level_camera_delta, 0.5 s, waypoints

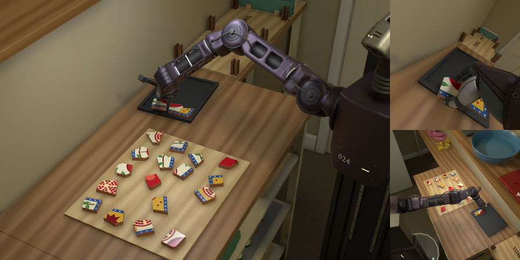R -113 1088 1591, -28 95 9, 33 0 95, 28, tips 13 13 105, 13 67 105, 5 38 52, -9 35 47, -18 35 43. Base. Camera 1138, 0 60 80, 100 -1 0

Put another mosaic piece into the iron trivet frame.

R503502527500514500485t501513498i501487499m500500501r500500500l500500500 B500500500
